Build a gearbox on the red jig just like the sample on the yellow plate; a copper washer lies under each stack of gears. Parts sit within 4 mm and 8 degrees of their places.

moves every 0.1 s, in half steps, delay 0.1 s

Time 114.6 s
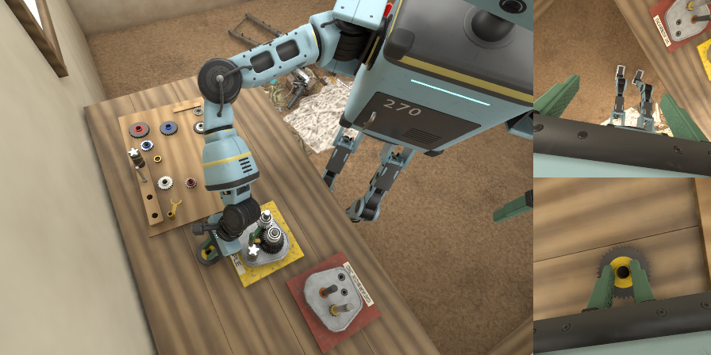C561 R475713301456587477454500589023e484623375 L630616291500600501406500534110e699594287

R504436500
R514416503e489456517
R529406503e489452515
R543408505e493458512
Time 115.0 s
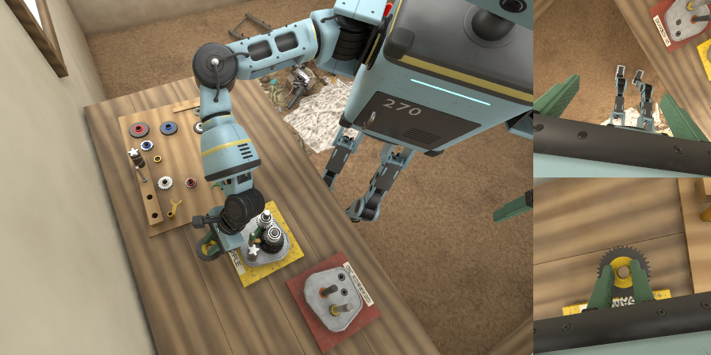C561 R478695301456587477454500589023e481614380 L629615291500600500406500534110e699593287

R561418510e496468505
R574426509e500470494
R588444508e506478479
R596452503e514482465
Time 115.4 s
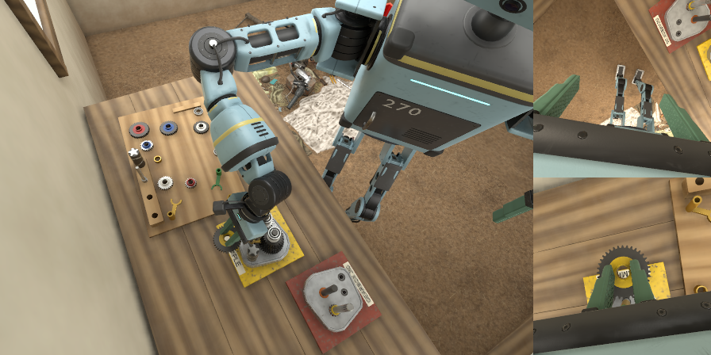C561 R494680303456587477454500589023e481608379 L629616291500600501406500534110e698594287

R601462496e522486451
R601468490e532488437
R603474481e543490427
R600476472e551492423
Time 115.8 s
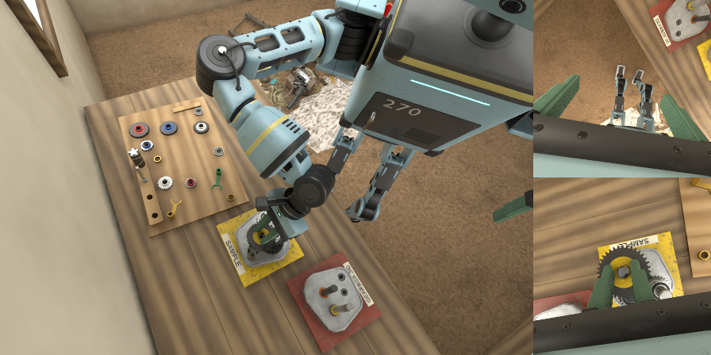C561 R516673301456587477454500589023e488605366 L629616291501600501406500534110e698593287

R599482463e559496420
R594488454e564500422
R590492444e571502425
R586496438e578504430
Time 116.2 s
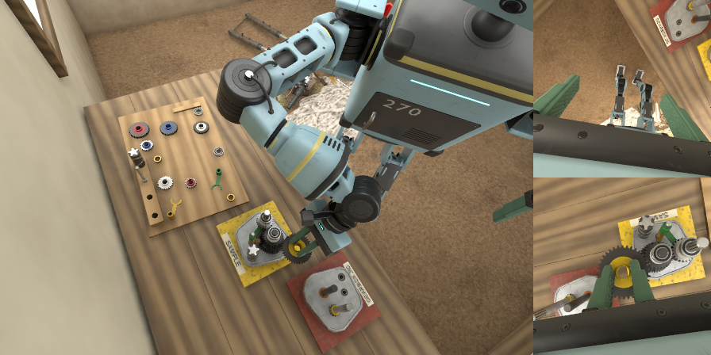C561 R535670293456587477454500589023e498605353 L629616291501600501406500534110e698594287

R581504434e580510436
R575512433e582516443
R560518442e569518457
R545522454
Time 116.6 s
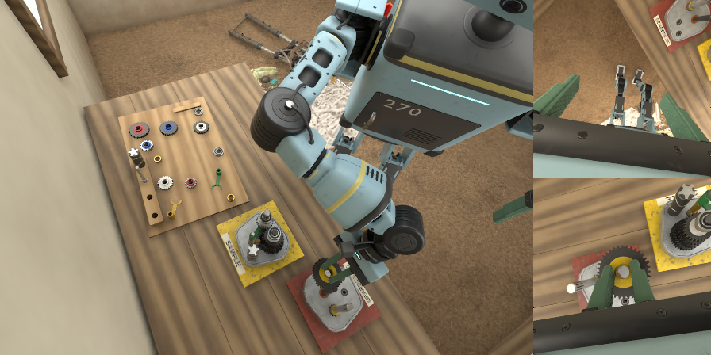C561 R552672278456587478454500589023e516607338 L630616291501600501406500534110e698594287

R526526474
R510520487
hold
R500502500
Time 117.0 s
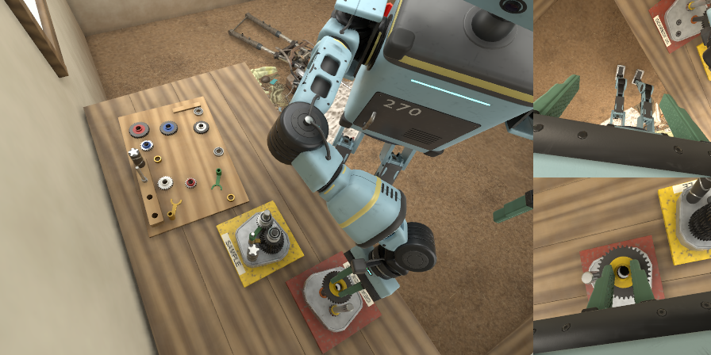C561 R557677273456587477454500589023e524611334 L629616291500600501406500534110e698593287

R500498500
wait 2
R500502500
R498508499
R500514500
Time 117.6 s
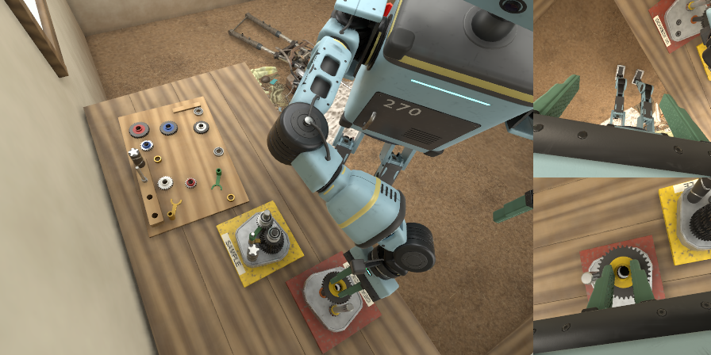C561 R557678273456587477454500589023e524611334 L629616291500600501406500534110e699594287

R500516500
R500512500
R499506502
hold
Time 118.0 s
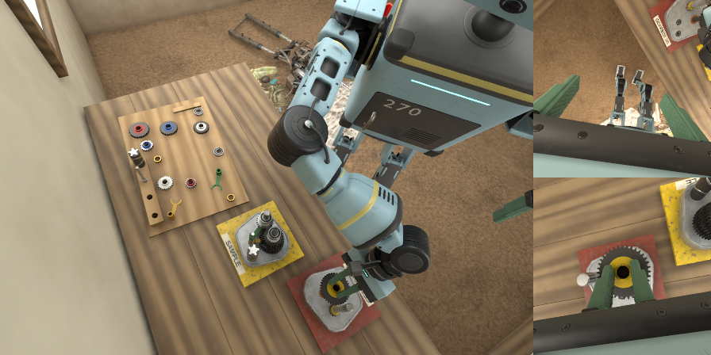C561 R557681273456587477454500589023e525613334 L629616291500600501406500534110e699594287

R500500500
hold
hold
R502506501
R502518501
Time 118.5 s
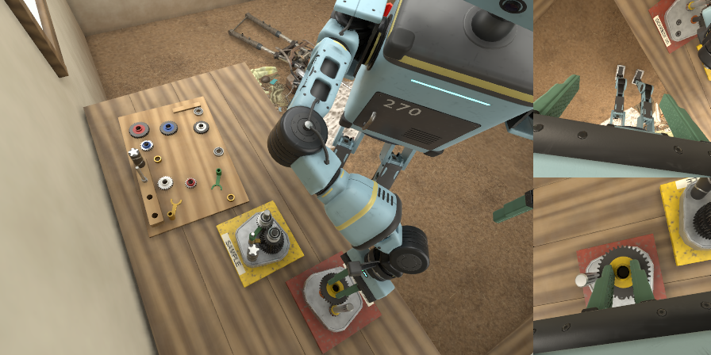C561 R557682273456587477454500589023e525614334 L629616291500600501406500534110e699594287

R499538502
R500552500
R502560501
R502560501
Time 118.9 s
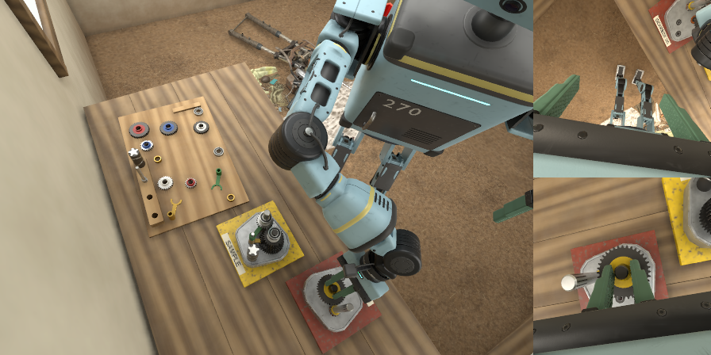C561 R557691273456587477454500589023e527620334 L629616291500600501406500534110e699594287

R500550500
R500538500
R502526501
R502518501
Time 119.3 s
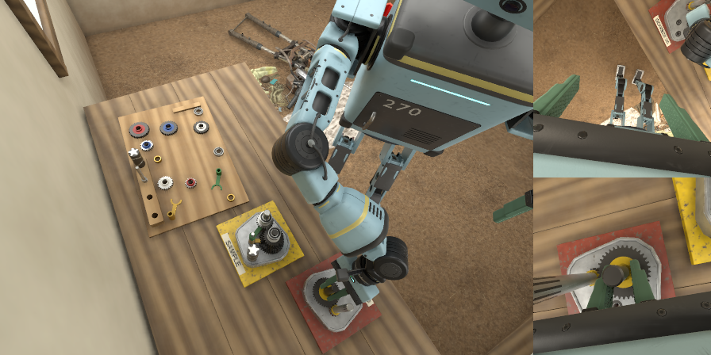C561 R557701273456587477454500589023e529625334 L629616291500600501406500534110e699594287

R502508501
hold
hold
R500500500500500500510
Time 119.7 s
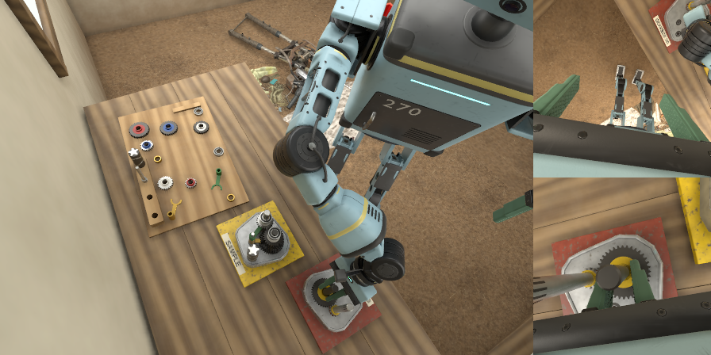C561 R557704273455587477454500589023e529627334 L629616291500600501406500534110e698594287

R500496500500500500509
R500484500
R500466500
R500440500e488458497
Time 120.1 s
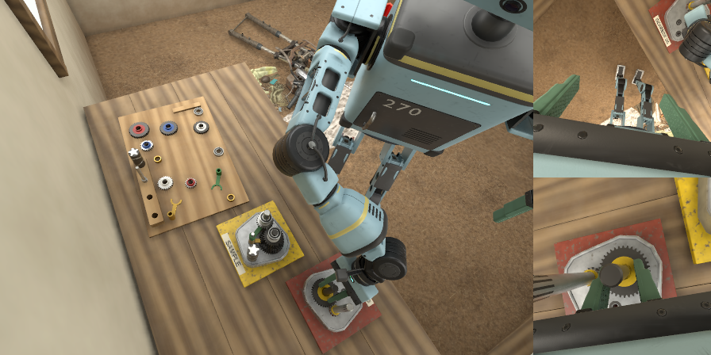C561 R557700273456587477454500589032e528624334 L630616291500600501406500534110e699594287

R498416499
R497412501
R491418505
R466436519
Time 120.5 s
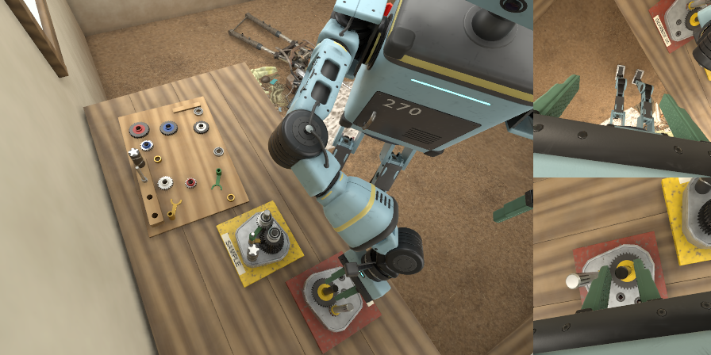C561 R556684273456587477454500589032e525616334 L630616291500600501406500534110e699593287

R441456534
R418476547
R410488552
R408498555e420484563
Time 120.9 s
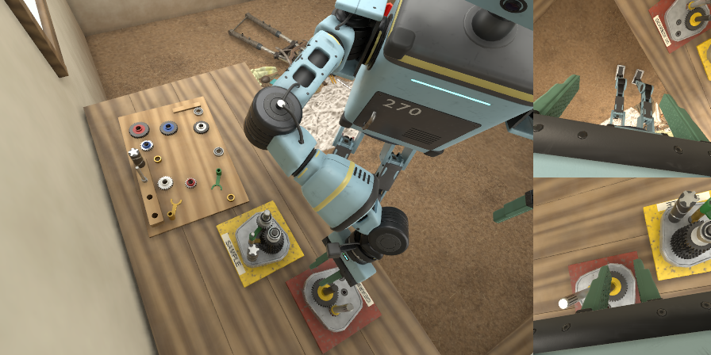C561 R542675281456587477454500589032e512609341 L630616291500600501406500534110e699593287

R410502556e428486566
R412506557e432494572
R411510559502500501519e434498577
R410510561e438500583
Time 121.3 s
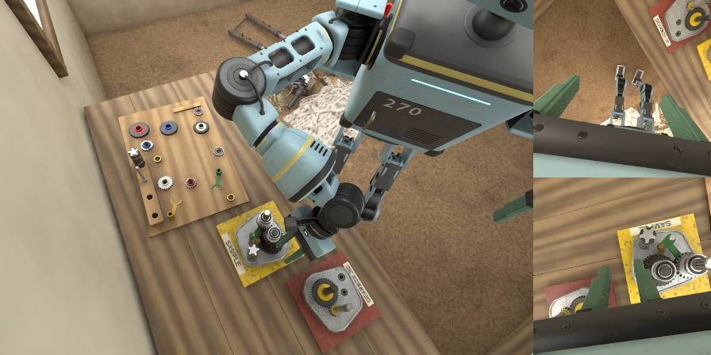C561 R523676294456587477454500589032e495607356 L630616291500600501406500534110e699593287

R413514564e445502588
R416514563500500500500e452502591
R420520564e458506593
R421522567e463508595
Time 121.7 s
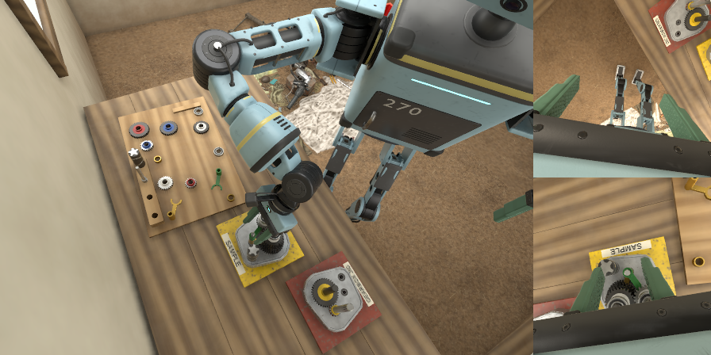C561 R503679308456587477454500589051e483607375 L630616291500600501406500534110e699593287

R420522569e471506598
R422524570e477506599
R426526571
R427530574
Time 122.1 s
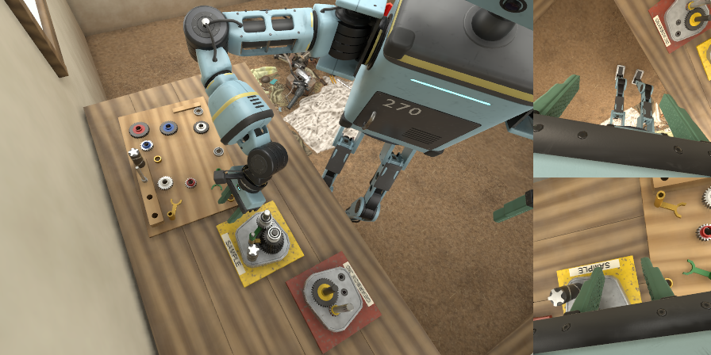C561 R486684324456587477454500589051e476608396 L629616291500600501406500534110e699593287

R429528573
R431532573
R431536573
R434540572
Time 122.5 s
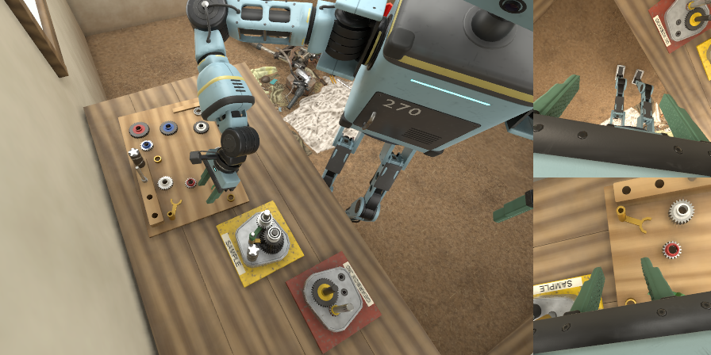C561 R470691340456587477454500589051e476611417 L630616291500600501406500534110e699594287

R439542570
R451542558
R463540543
R478532528
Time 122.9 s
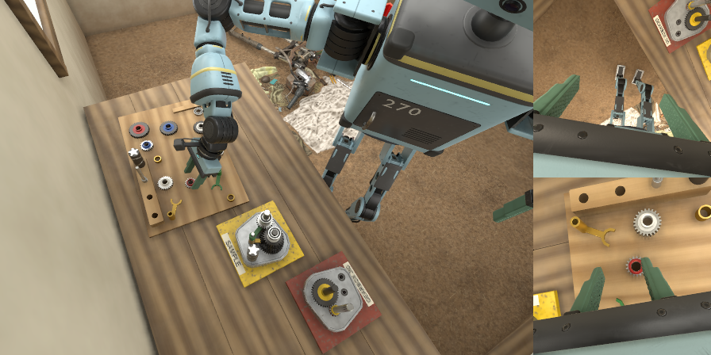C561 R458700354456587477454500589051e478612431 L629616291500600501406500534110e699594287

R488524513
R497512503
hold
hold
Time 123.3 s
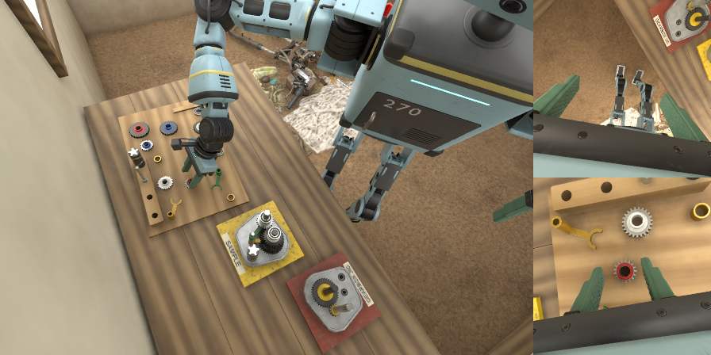C561 R456705357456587477454500589051e478613432 L629616291500600501406500534110e699594287

R498508499
R498520499
R500530500
R501534498
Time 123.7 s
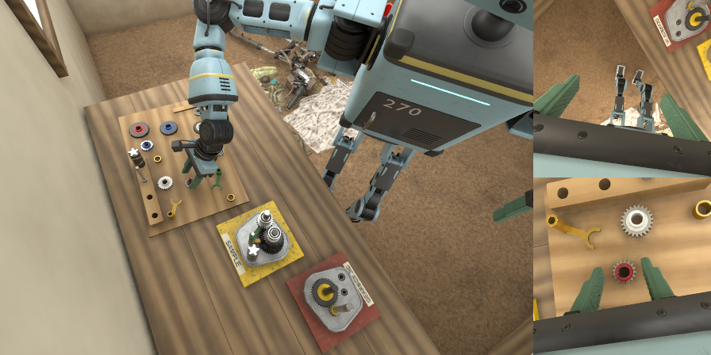C561 R456707357455587477454500589051e478613431 L630616291500600501406500534110e699594287

R500528500
R502518501
hold
hold
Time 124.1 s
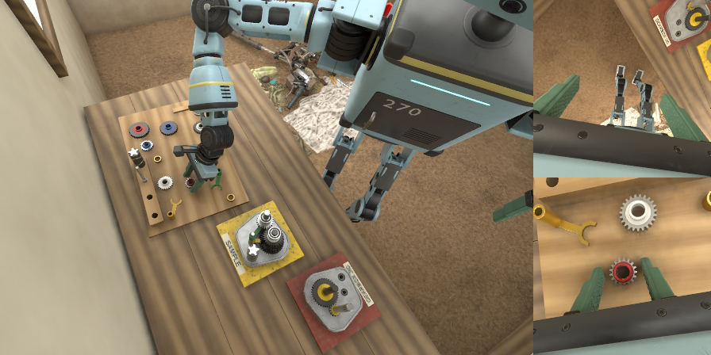C561 R456713357455587477454500589051e477614427 L629616291500600501406500534110e698594287

hold
R498500499498500499460
R498500499498500499460
R500500500500500500460
R502500501500500500464
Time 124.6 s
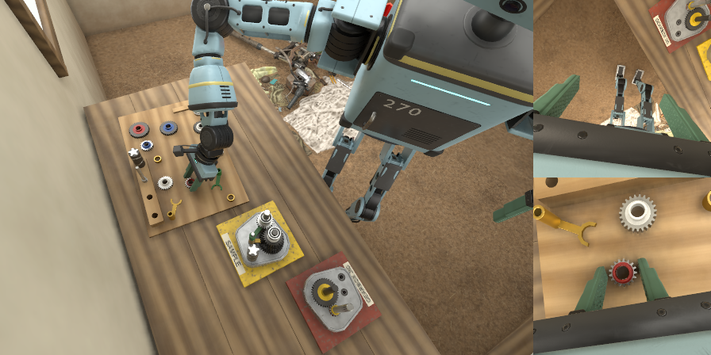C561 R455713357456587477454500589036e477614427 L629616291500600501406500534110e698594287

hold
R500500500
hold
hold
R502486496
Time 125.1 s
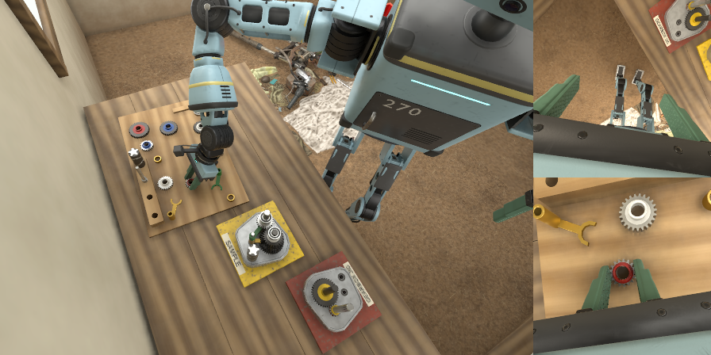C561 R456713357456587477454500589032e477614427 L630616291500600501406500534110e698594287

R503472488
R512460466
R522454440
R530454421
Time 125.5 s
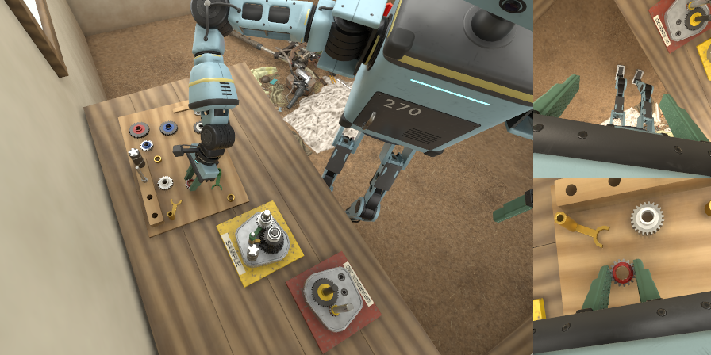C561 R458706351456586476454501589032e477614427 L629615291500600501406500534110e698594287

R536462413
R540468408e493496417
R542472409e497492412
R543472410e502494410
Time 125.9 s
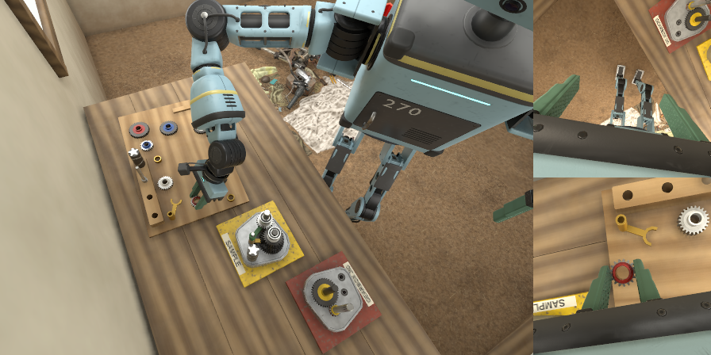C561 R466698332456587476454500589032e475614413 L629615291501600501406500534110e699593287

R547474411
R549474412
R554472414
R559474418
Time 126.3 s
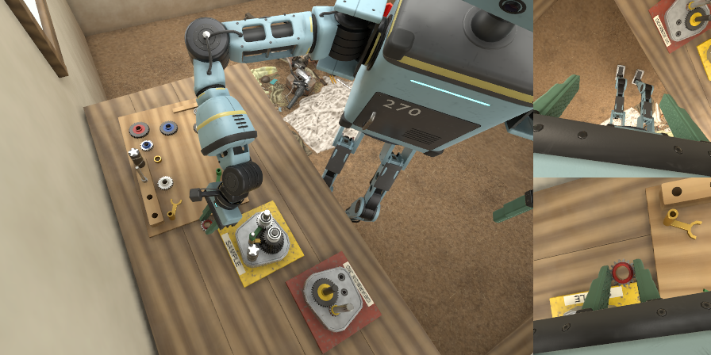C561 R478691310456587477454500589032e478613389 L629616291501600501406500534110e698594287

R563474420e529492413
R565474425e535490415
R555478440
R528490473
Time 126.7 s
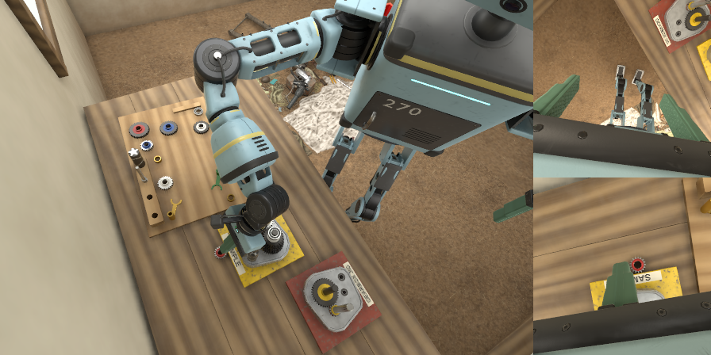C561 R491686294456587477454500589000e485611372 L630615291500600501406500534110e699593287

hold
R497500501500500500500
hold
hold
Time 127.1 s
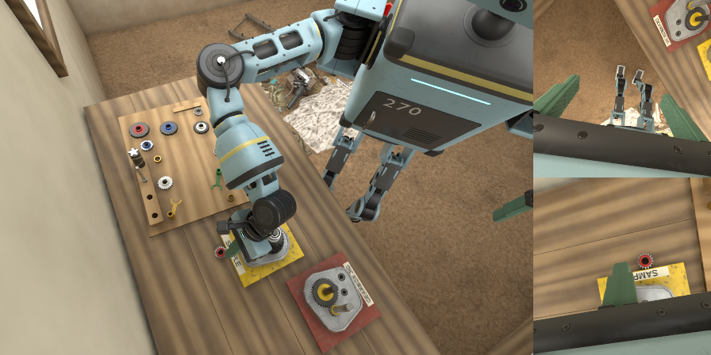C561 R492686293456587477454500589000e485611371 L629616291500600501406500534110e699593287

R497500501500496500500
R496500505500492500500
R493506506500484500500
R493514508500476500500
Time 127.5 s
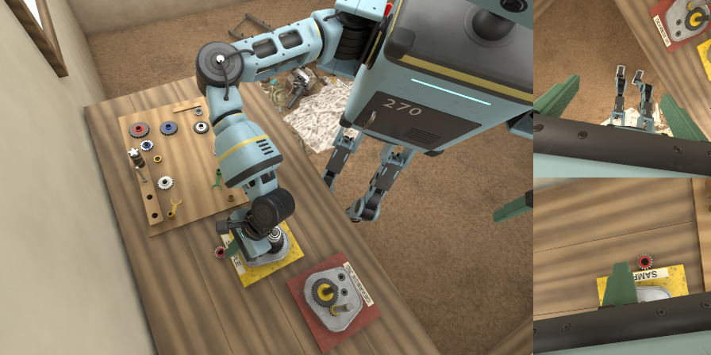C561 R491686294457587474448500586000e484611373 L630616291500600501406500534110e699593287

R493518506500470500500
R496516505500466500500
R496516505500466500500
R495516507500466500534
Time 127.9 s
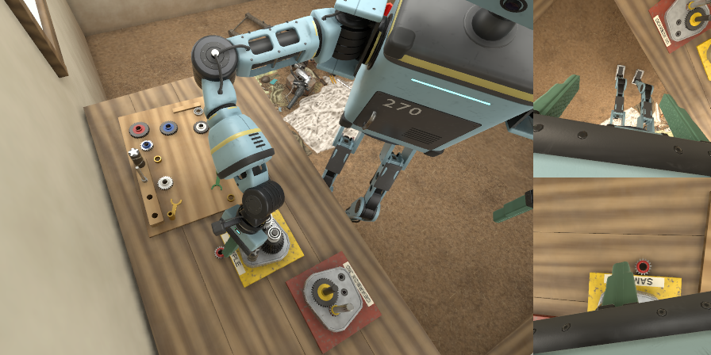C561 R490690295465587465429500570000e481612380 L630616291500600501406500534110e699593287

R496516505500466500500
R496514505498466499500e492496525
R496514505498466499500
R497512503500466500500
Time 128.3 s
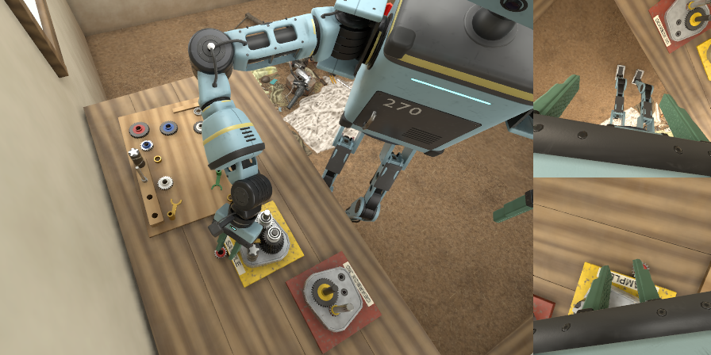C561 R489693296474586457415500552034e480612384 L629615291500600501406500534110e699593287

R496516505500466500500
R497514503500466500500
R496514505500468500500
R496512505498466499500
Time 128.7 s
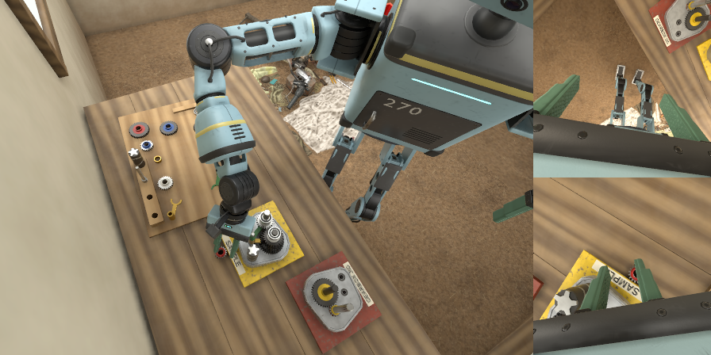C561 R488696297487587452403499525034e478613389 L630616291500600501406500534110e699593287

R496514505500466500500
R495516507500466500500
R498516506500466500500e499494502
R495516507500466500500e500494496
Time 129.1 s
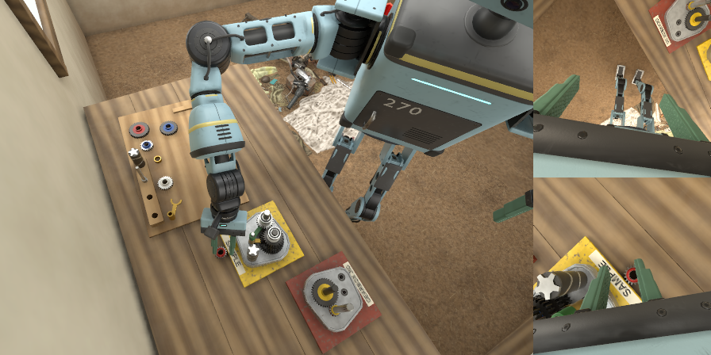C561 R487699298498587450400500503034e478613391 L630616291500600501406500534110e699593287

R496516505500466500500
R495516507500468500500
R496516505500472500500
R496516505500478500500
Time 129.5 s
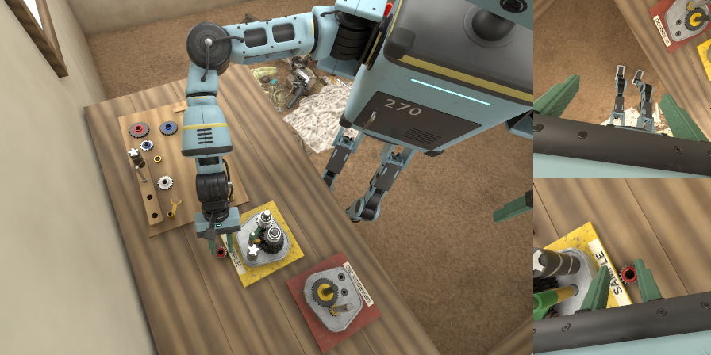C561 R486703300511587451402500478034e478613391 L630616291500600501406500534110e699593287

R498518504500486500500
R498518504
R499510502
hold
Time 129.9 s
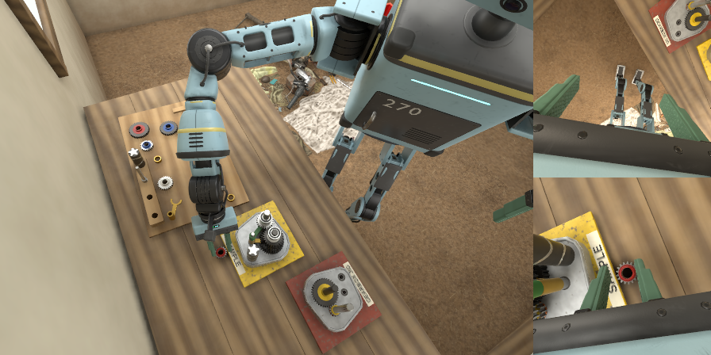C561 R486707300515587452405500470034e478616390 L629616291500600501406500534110e699593287

hold
R497508501
R496516500
R496522500
R498524499
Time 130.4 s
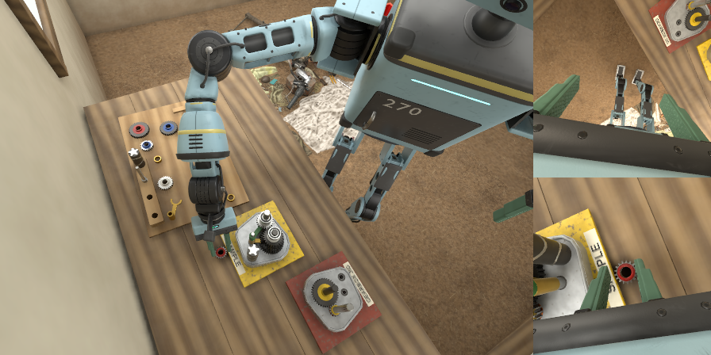C561 R485709300515587452405500470034e478618390 L630616291500600501406500534110e699593287

R500518500
R500510500
R500506500
hold
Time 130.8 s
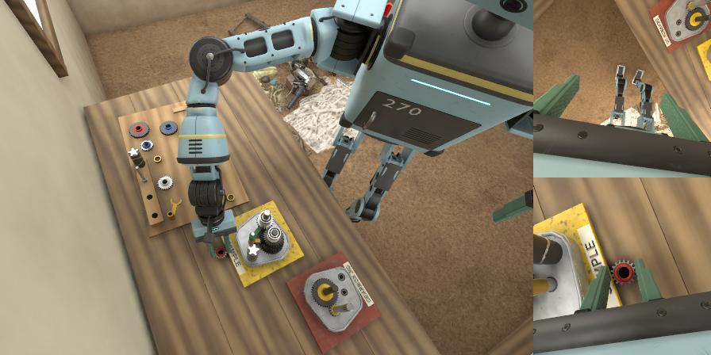C561 R485712300515587452405500470034e479620389 L630616291500600501406500534110e699593287

hold
R500500500500500500466
hold
hold
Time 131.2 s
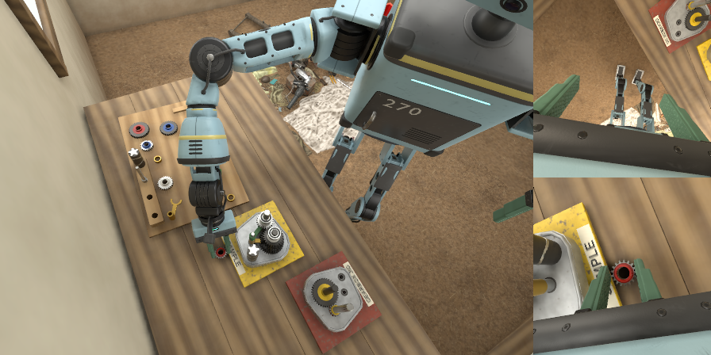C561 R485713300515587452405500470022e479620389 L630616291500600501406500534110e699593287

hold
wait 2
R500486500
R502470496
R512450481500506500500
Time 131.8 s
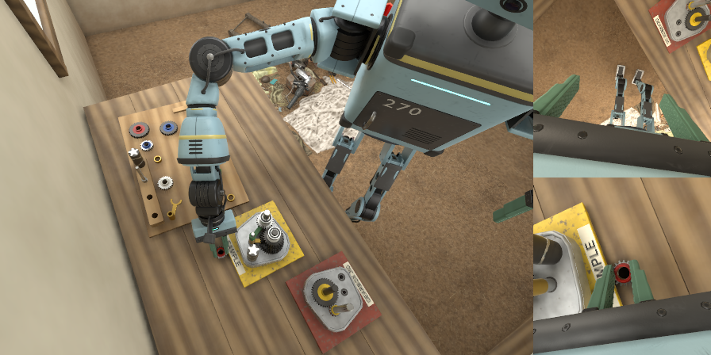C561 R485712300515587452405500470022e479619389 L629616291500600501406500534110e699593287

R528438464500514500500
R541440448500524500500
R546450439500532500500e516460444
R549460438500534500500
